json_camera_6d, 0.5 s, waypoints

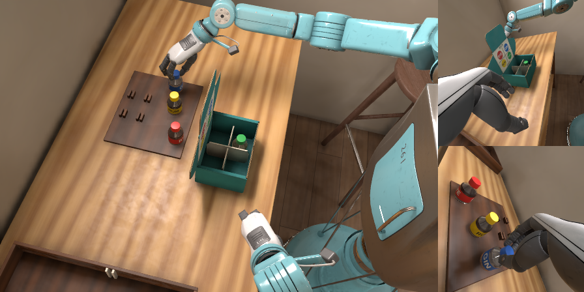R -122 -207 1182, -28 46 84, -82 34 -46, 18, tips 16 29 124, 21 61 125, 4 62 126. L 94 183 824, 22 33 92, 53 75 -40, 57, tips 15 -11 125, 21 -83 126, 4 -83 125. Base. Camera 997, 7 -51 -86
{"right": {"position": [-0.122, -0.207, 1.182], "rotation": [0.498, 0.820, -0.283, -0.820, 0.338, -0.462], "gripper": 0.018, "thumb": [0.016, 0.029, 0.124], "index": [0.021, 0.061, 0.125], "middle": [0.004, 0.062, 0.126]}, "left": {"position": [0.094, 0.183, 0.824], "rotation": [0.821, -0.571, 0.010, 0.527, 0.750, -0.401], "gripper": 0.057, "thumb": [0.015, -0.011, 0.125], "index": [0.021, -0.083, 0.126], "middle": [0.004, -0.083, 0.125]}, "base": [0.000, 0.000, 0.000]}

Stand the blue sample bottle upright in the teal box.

{"right": {"position": [-0.102, -0.229, 1.143], "rotation": [0.527, 0.805, -0.273, -0.801, 0.364, -0.475], "gripper": 0.003, "thumb": [0.016, 0.039, 0.121], "index": [0.021, 0.057, 0.124], "middle": [0.004, 0.057, 0.124]}, "left": {"position": [0.094, 0.183, 0.824], "rotation": [0.821, -0.571, 0.010, 0.527, 0.750, -0.401], "gripper": 0.057, "thumb": [0.015, -0.010, 0.125], "index": [0.021, -0.083, 0.126], "middle": [0.004, -0.082, 0.125]}, "base": [0.000, 0.000, 0.000]}
